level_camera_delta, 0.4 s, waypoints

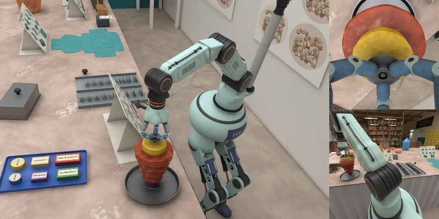R 11 792 963, 0 100 0, 90 0 44, 18, tips 0 -18 132, 15 8 132, -15 7 132. Base. Camera 1060, 3 56 82, 100 -6 0

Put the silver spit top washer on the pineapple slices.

R500505500500500500485t500505497i496496497m503496497
